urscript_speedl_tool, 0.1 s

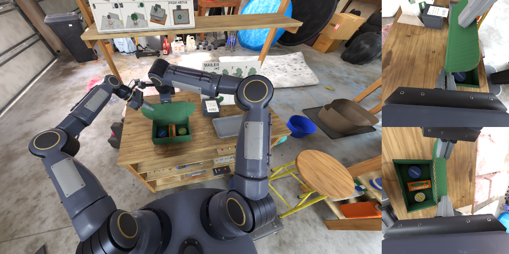R -126 435 524, -8 90 43, -16 -43 89, 0. L -223 507 537, 63 76 11, 16 1 -99, 3. Base. Head -12 52. Camera 1561, 0 79 62, 100 0 0

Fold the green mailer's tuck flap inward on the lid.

speedl(in_tool([0.007, -0.050, 0.053, 0.00, 0.00, 0.00]), a=5) # right
rq_move(255) # right
speedl(in_tool([0.000, 0.000, 0.000, 0.00, 0.00, 0.00]), a=5) # left
rq_move(254) # left
set_base([0.000, 0.000, 0.00])
set_head([0.00, 0.00])
